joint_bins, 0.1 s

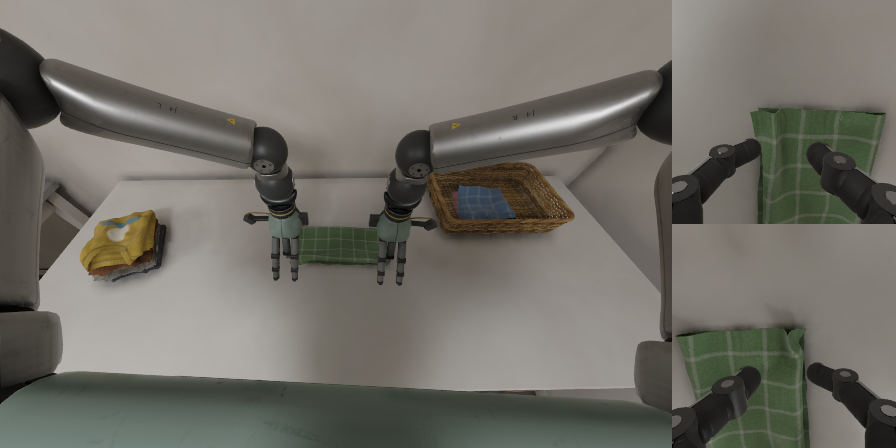R joints 111 24 -124 112 -60 8 -6, 479 -116 68, 1 1 -100, -100 -1 -1, 34, tips 0 -27 145, 23 102 130, 0 25 147, -23 103 129. L joints 113 27 -126 113 -59 8 -7, 479 139 67, 2 0 -100, 100 0 2, 33, tips 0 26 145, 23 -102 129, 0 -25 147, -23 -103 129. Torso joints 694. Base. Camera 131 3 613, 61 3 -79, 4 -100 0

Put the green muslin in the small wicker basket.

128 129 129 129 127 127 136 76 128 127 128 128 128 128 128 129 128 128 128 128 128 127 128 126 129 129 121 73 128 129 128 128 128 128 128 126 128 128 128 128 128 128 128 128
